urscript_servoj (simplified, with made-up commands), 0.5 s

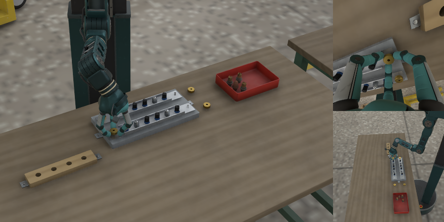R joints 3 0 102 36 -85 115, 408 47 43, -1 0 -100, -43 -90 1, 26, tips 0 -21 152, 19 11 152, -18 11 153. Torso joints 813. Base. Camera 1784 60 1229, -77 9 -63, 8 100 4
servoj([0.0538, -0.0001, 1.7732, 0.6335, -1.4862, 2.0069])
rq_move(210)
set_thumb([0.000, -0.021, 0.152])
set_index([0.019, 0.011, 0.152])
set_middle([-0.018, 0.011, 0.153])
set_torso([0.813])
set_base([0.000, 0.000, 0.0000])

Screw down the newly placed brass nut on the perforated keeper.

servoj([0.0730, 0.0998, 1.6540, 0.7129, -1.7830, 1.6002])
rq_move(243)
set_thumb([0.000, -0.015, 0.153])
set_index([0.013, 0.007, 0.153])
set_middle([-0.016, 0.010, 0.153])
set_base([0.000, 0.000, 0.0002])
